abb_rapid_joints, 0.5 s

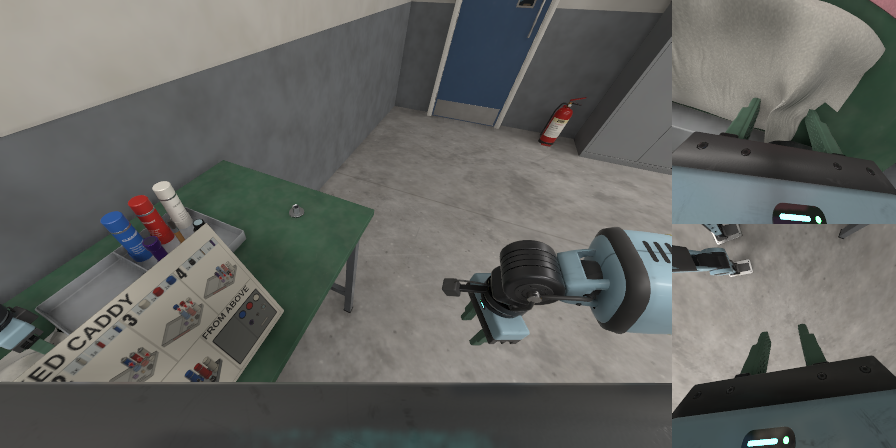R joints 96 64 -113 131 -109 71 -20, 307 -278 122, 1 0 -100, 100 1 1, 39. L joints 66 79 -97 63 104 -53 -36, 303 689 14, -1 0 -100, 27 96 0, 64. Torso joints 513. Base. Head 0 46. Camera 99 0 640, 70 0 -72, 0 -100 0
T_ROB_R: MoveAbsJ [95.8,64.2,-113.2,130.8,-109.1,71.2,-20.5], vmax, fine, tool0;
T_ROB_R: g_MoveTo 39.4;
T_ROB_L: MoveAbsJ [65.5,79.3,-96.5,63.0,103.8,-53.3,-36.2], vmax, fine, tool0;
T_ROB_L: g_MoveTo 63.7;
Set_torso [513.2];
Set_base [0.0,0.0,0.0];
Set_head [0.1,45.8];

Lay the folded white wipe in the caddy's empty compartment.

T_ROB_L: MoveAbsJ [65.4,79.4,-96.5,63.0,103.8,-53.2,-36.2], vmax, fine, tool0;
T_ROB_L: g_MoveTo 20.7;
Set_base [-0.2,0.1,0.0];
Set_head [0.0,45.8];
